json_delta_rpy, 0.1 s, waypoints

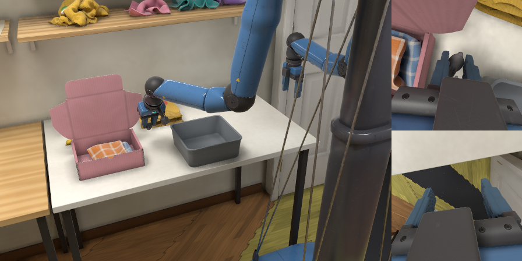R 498 -192 903, 0 0 -100, 100 0 0, 81. L 502 459 887, 52 5 -85, 9 -100 0, 27. Base. Camera -831 763 1584, 82 -31 -48, -37 -93 -3

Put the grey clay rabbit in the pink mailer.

{"right": {"position": {"x": 0.0, "y": -0.1, "z": 0.0}, "rotation": {"roll": 0.1, "pitch": -1.0, "yaw": -0.1}}, "left": {"position": {"x": -6.9, "y": 5.5, "z": 7.4}, "rotation": {"roll": -0.1, "pitch": 0.5, "yaw": 1.5}, "grip": 0.26}, "base": {"forward": 0.1, "left": -0.2, "turn_left": 0.0}}
